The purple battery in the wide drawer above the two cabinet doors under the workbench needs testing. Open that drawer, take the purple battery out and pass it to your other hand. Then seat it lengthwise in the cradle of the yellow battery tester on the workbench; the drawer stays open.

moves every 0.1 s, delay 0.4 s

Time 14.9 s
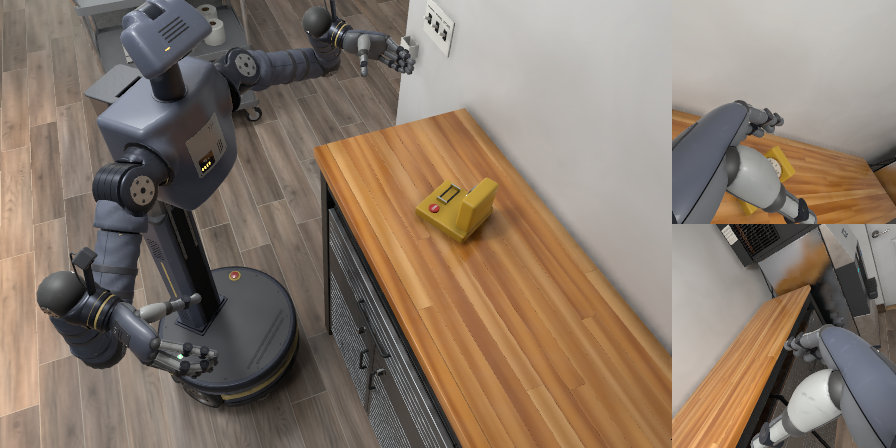C552 R445698348587537533538494408096t515488623i521606624m504606625r487607622l472604602e378760370 L527687509534520408406498465096t515512623i521394624m504394625r487393622l472396602e489741594

hold
R500500501
R503499504502498499500
R507499508504496497500e499501501
R511499514507494496500e497502502
R515498520510491495500e497502502
R518497527514488493500e497503503
R519497532519486492500e496505504
R519496536524483492500e496505504
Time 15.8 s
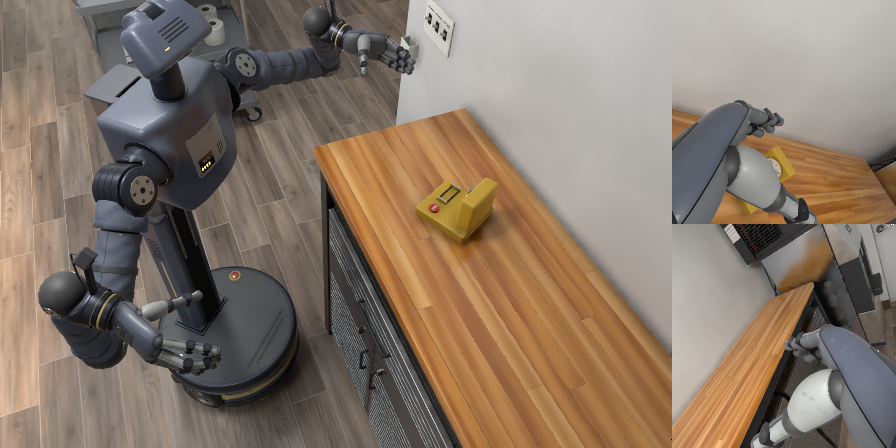C552 R447698350586533538541497409096t515488623i521606624m504606625r487607622l472604602e377761370 L527687509534520408406498465096t515512623i521394624m504394625r487393622l472396602e489741594

R518495539529481493500e495505504
R515493541534479494500e494505505
R512492541539478496500e493506506
R509490539545477498500e493507507
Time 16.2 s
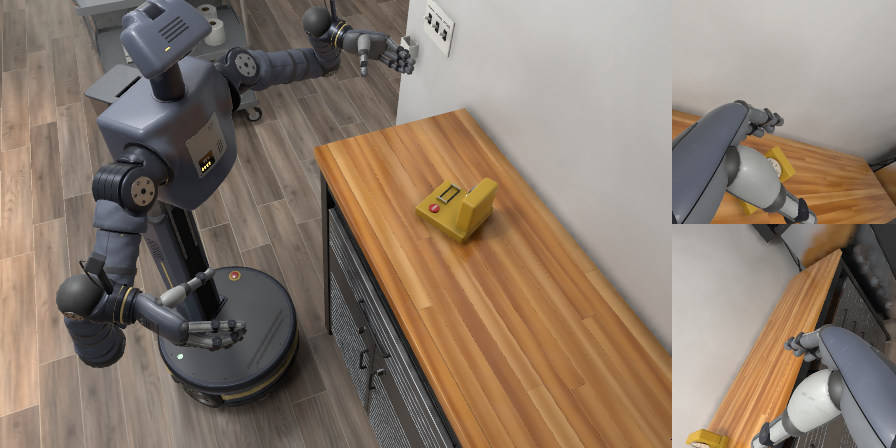C552 R454696363580513559558513419096t515488623i521606624m504606625r487607622l472604602e376762371 L527687509534520408406498465096t515512623i521394624m504394625r487393622l472396602e489741594

R506489533551475501500e492507508
R505490525555474505500e491507508
R505492516559473509500e491507508
R507496507562473513500e490507508
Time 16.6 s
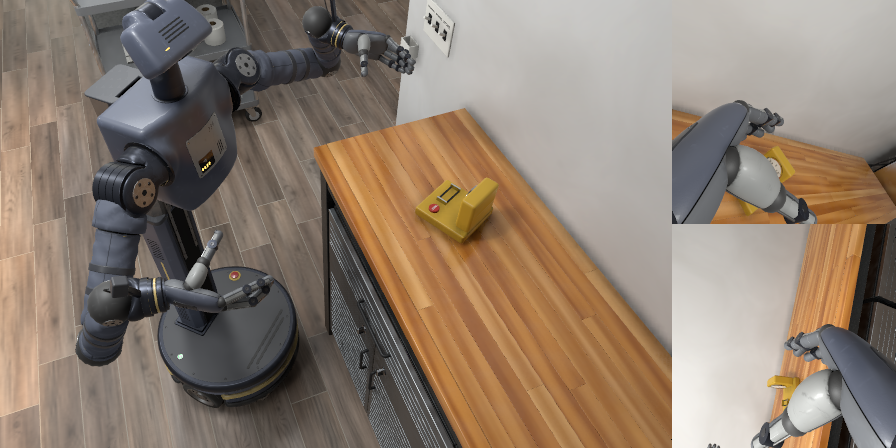C552 R459691381558471576579542456096t515488623i521606624m504606625r487607622l472604602e373765374 L527687509534520408407498465096t515512623i521394624m504394625r487393622l472396602e489741594

R510502498564472516500e490506509
R515510491565472519500e490506509
R519520487565472521500e490506509
R522530485565473523500e489505509
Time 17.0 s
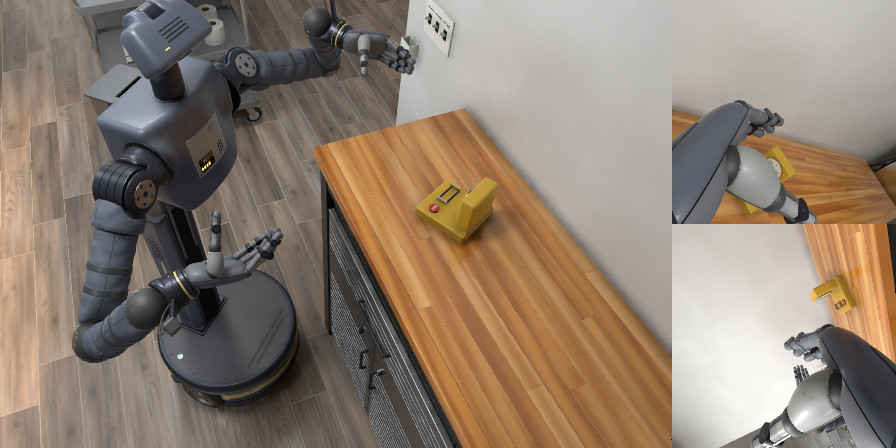C552 R461685390539421547576556532096t515488623i521606624m504606625r487607622l472604602e369768377 L527687509534520408406498465096t515512623i521394624m504394625r487393622l472396602e489741594

R525540487565473524500e489505510
R525549491564475524500e489504509
R524556497562477524500
R521560503559479524500
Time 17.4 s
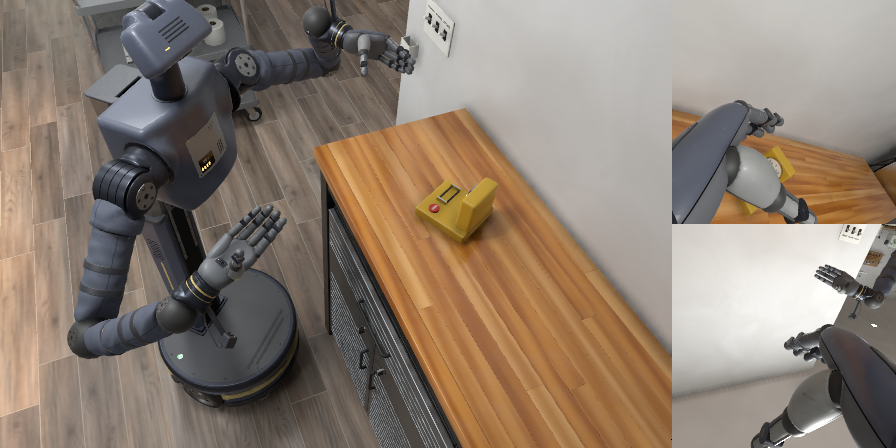C552 R470693382563426478533500594096t515488623i521606624m504606625r487607622l472604602e364770381 L527687509534520408406498465096t515512623i521394624m504394625r487393622l472396602e489741594

R517560509556481523500
R513559515552483522500
R509556519547485521500
R505550521542488520500
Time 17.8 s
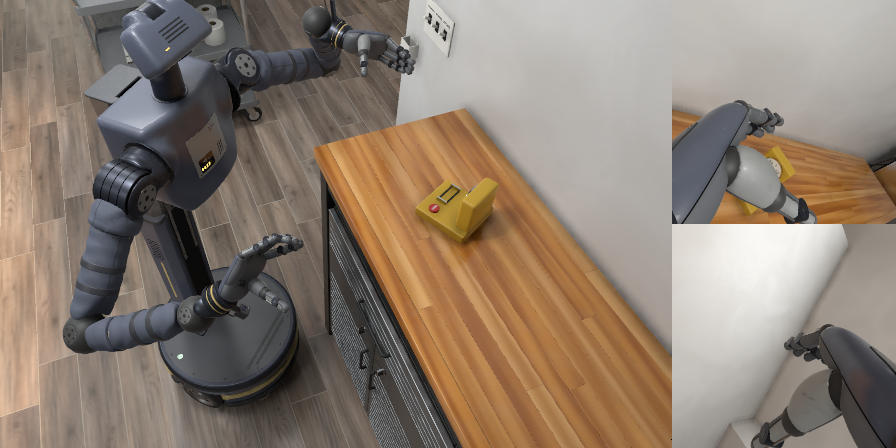C552 R480715380590479461516434574096t515488623i521606624m504606625r487607622l472604602e360772385 L527687509534520408406498465096t515512623i521394624m504394625r487393622l472396602e489741594

R501543522536490518500
R499536521530492515500
R498529518524494512500
R498521514518496509500
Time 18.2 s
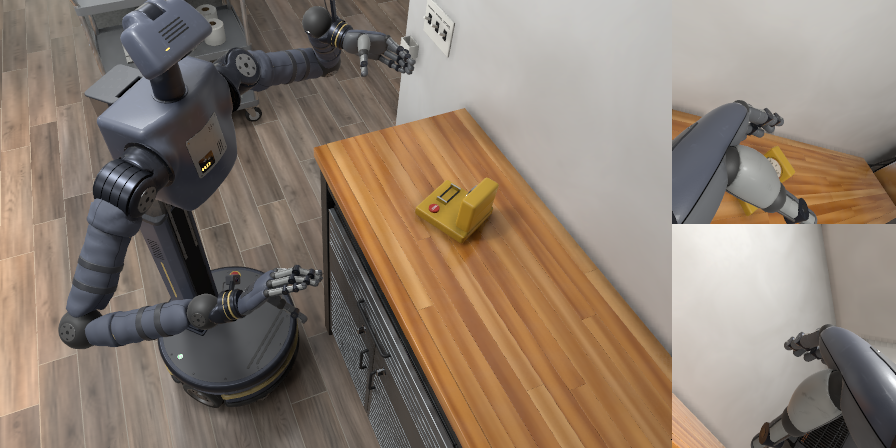C552 R486742388594531489533407517096t515488623i521606624m504606625r487607622l472604602e356772387 L527687509534520408406498465096t515512623i521394624m504394625r487393622l472396602e489741594

R498513510511498506500
R499505505505499503500
hold
hold
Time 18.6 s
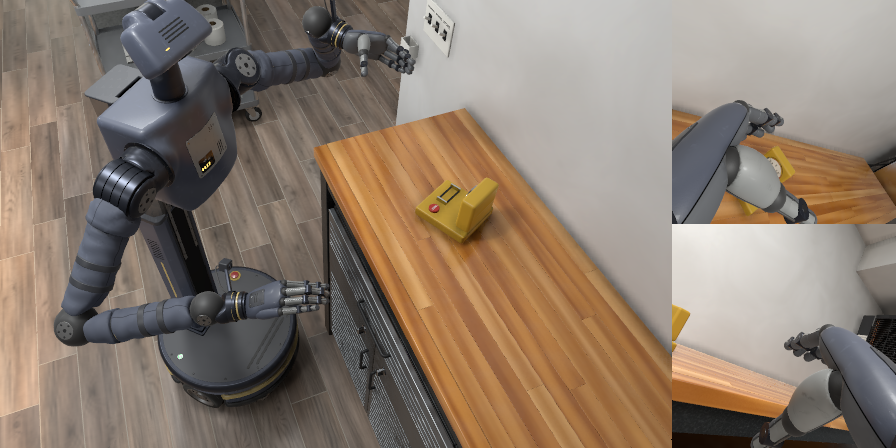C552 R485758398585550518553417482096t515488623i521606624m504606625r487607622l472604602e354772389 L527687509534520408406498465096t515512623i521394624m504394625r487393622l472396602e489741594

hold
hold
R503505505497499500500t500504501i500496501m500496500r500496500l500497502 L500484500
R505510511495498500500t500512501i500488501m500488500r500488500l500491505 L500467500
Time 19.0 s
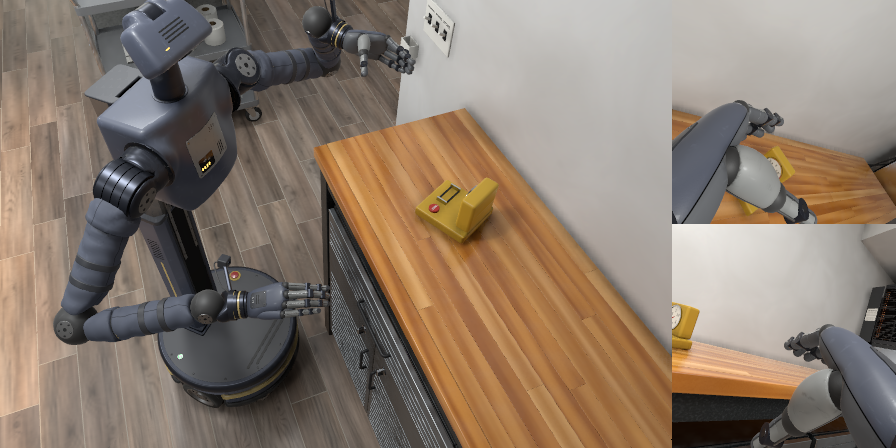C552 R484760399583552521556420478096t515488623i521606624m504606625r487607622l472604602e354773389 L527687509534520408406498465096t515512623i521394624m504394625r487393622l472396602e489741594

R507514515494498499500t500511501i500488501m500488500r500488500 L500456500
R507514515493498499500t500513500i500488500m500488500r500488500l501491504 L500451500
R508514515493497498500t500511500i500489500m500488500r500488500l501490503 L499449500
R508514515493497498500t500512500i500489500m500488500r500488500l501491502 L499450500
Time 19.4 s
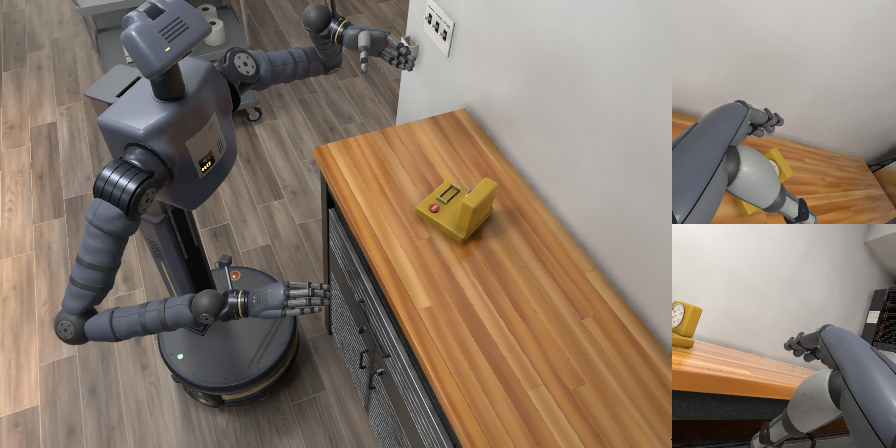C552 R486762402583552520556419483088t515495624i521597626m504599625r488599622l472599605e355773389 L528678509534520408407498464096t515512623i521394624m504394625r487393622l472396602e493735593

R509515515493497499500t500514500i500489500m500488500r500488500l500488501 L499458500
R509514514493497499500t500512500i500489500m500488500r500488500l500487500 L499467500
R509514514493497499500t500510500i500488500m500488500r500488500l500488500 L500482500
R510514514493497499500t500509500i500493500m500490500r500495500l500495500 L500493500
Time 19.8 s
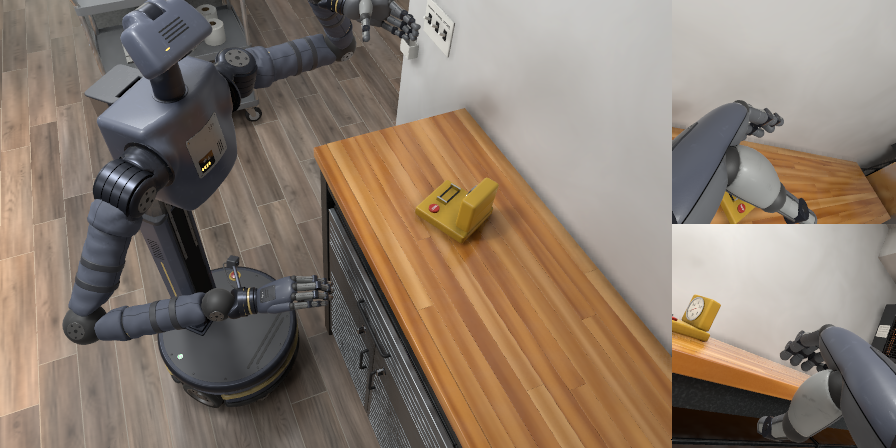C552 R489769409583552517554416494060t515509624i521583626m504584625r488584622l473587609e358776391 L528658509534521408406498465096t515512623i521394624m504394625r487393622l472396602e502718584

R510513512494497499500t500502500i500494500m500495500r500495500l500495500
R508510509495497500500t500503500m500497500r500497500
R504506505
R501502502499500500500t501510498i500494499m500497499
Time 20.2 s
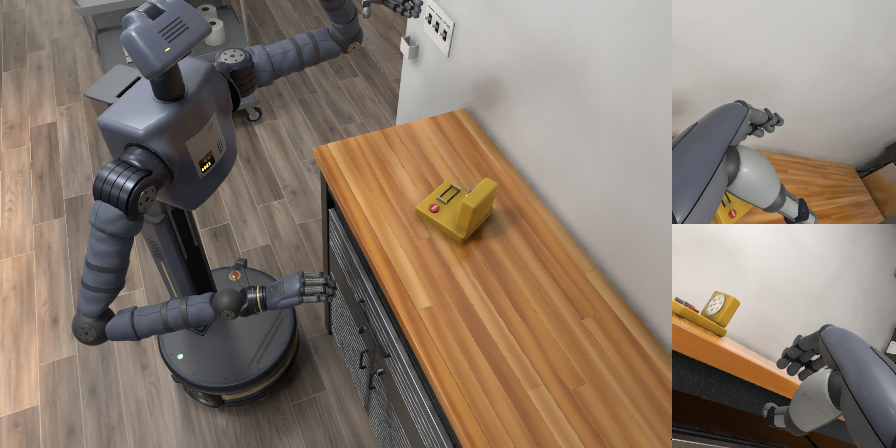C552 R493775414584552516552415505034t515522624i521572626m504571625r488573622l473575609e362779392 L527651509534521408407498465096t515512623i521394624m504394625r487393622l472396602e505711580

Rt500503500i500498500m500499500
Rt500501500i500501500
R500500500t499497501i500503500m500501500 L500501501
R500504500m500501500e500502498 L500504500e500504501
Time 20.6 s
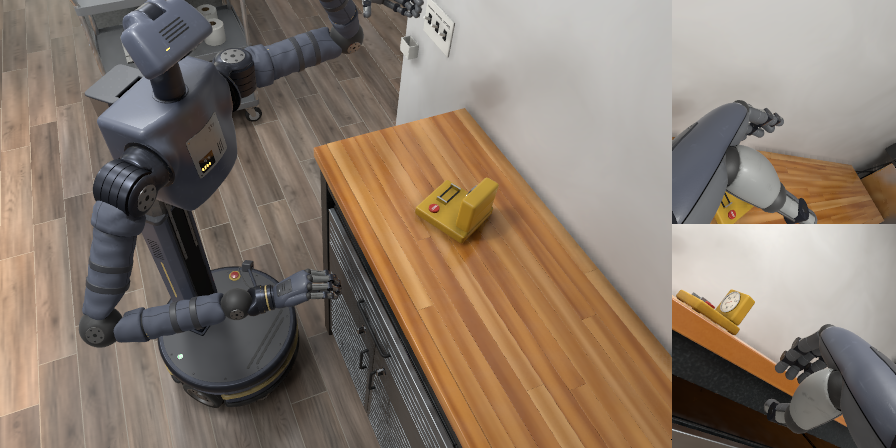C552 R495777416583553515552415509026t516527624i521567625m504568625r488570622l473572609e365779391 L527651509534520408406498465096t515512623i521394624m504394625r487393622l472396602e505711580

R500510500e500509498 L500510500e500510500
R500517500e500517499 L500517500e500517500
R500522499e500521500 L500523500e500523501
R500527500e500522501 L500527500e499527503
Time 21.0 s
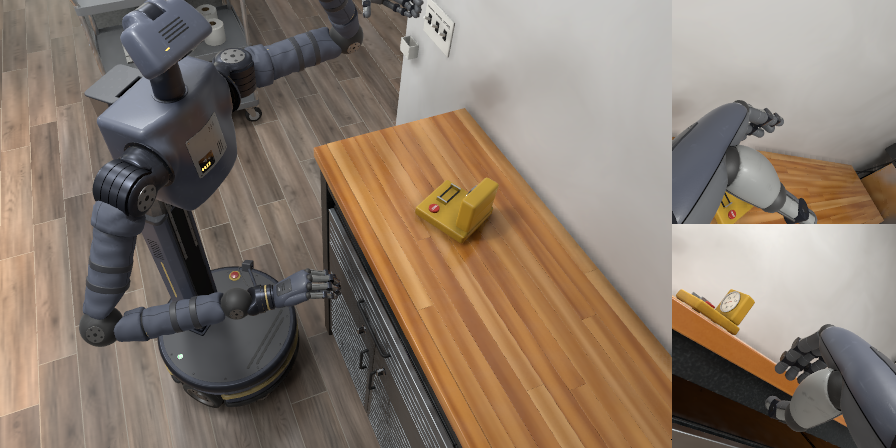C552 R495778416583553515552415509028t515525624i521569625m504569625r488570622l473572609e365780391 L527652509534520408406498465096t515512623i521394624m504394625r487393622l472396602e504712580

R500525500e500521501 L500525500e499525502
R500522500e500520500 L500522500e500521501
R500520500e500520499 L499520500e500520500
R500520500e500520499 L500520500e500520499
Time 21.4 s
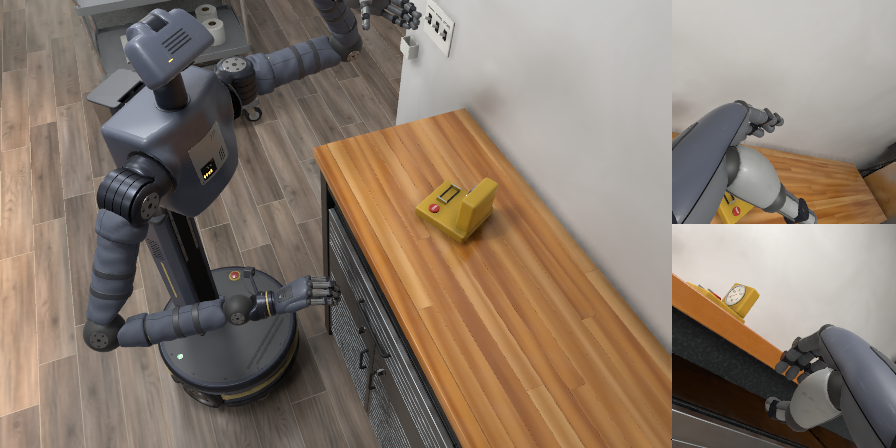C552 R495787416583553515552415509029t515525625i521569625m504569625r488570622l473571609e365788391 L527661509534520408406498465096t515512623i521394624m504394625r487393622l472396602e504721580

R500520500e500520499 L500519500e500520499
R500520500e500520499 L500520500e500520500
R500520500e500520499 L500520500e500520500
R500520500e500520499 L500520500e500520500
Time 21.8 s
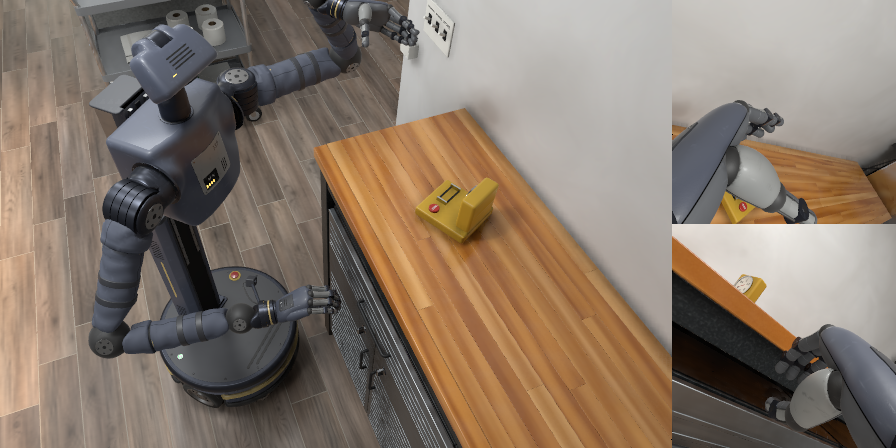C552 R495797416583553515552415509029t515525625i521569625m504569625r488570622l473571609e365796391 L527671509534520408407498465096t515512623i521394624m504394625r487393622l472396602e504730581

R500519500e500520499 L500519500e500519499
R500516500e500519498 L499516500e501517497
R500510500e501514497 L499509500e502511497
Re500509501 L500503500
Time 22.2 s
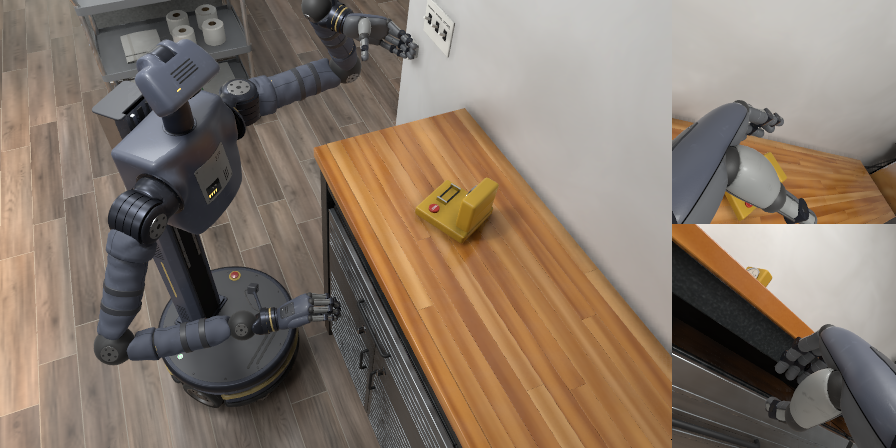C552 R495806416583553515552415509029t515525625i521569625m504569625r488570622l473571609e365805391 L527680509534520408407498465096t515512623i521394624m504394625r487393622l472396602e504739581

hold
hold
hold
hold
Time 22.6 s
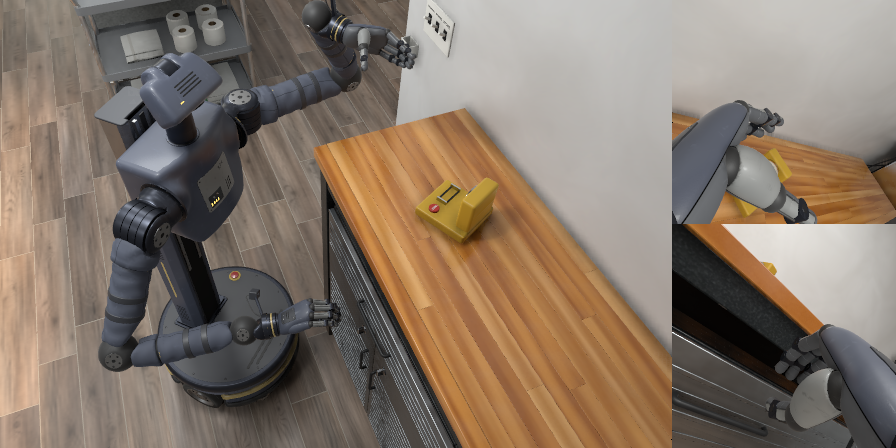C552 R495810416583553515552415509029t515525625i521569625m504569625r488570622l473571609e365811390 L527683509534520408407498465096t515512623i521394624m504394625r487393622l472396602e505743580

R507512502500500497500t500502500r500498500l500498500
R515525505501500494500t501508499i500497500m500498500
R522534507502500492500t500503499i500499500m500499500r500498500
R524537508501500491500t501508498i500496499m500497499
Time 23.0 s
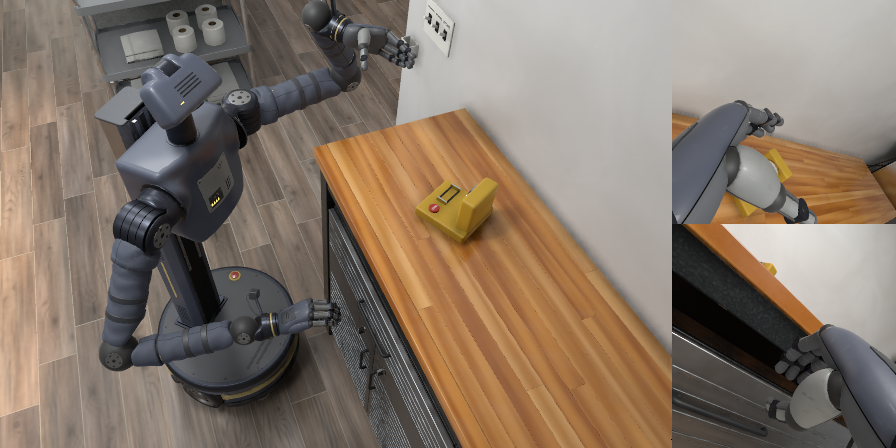C552 R495810416584553515552415509029t515525625i521569625m504569625r488570622l473571609e365811391 L527683509534520408406498465096t515512623i521394624m504394625r487393622l472396602e505743580

R525537508501500491500t499497500i500499500m500499500
R524533507501500492500
R521526506501500495500t499495501i500501501
R519518505501500497500
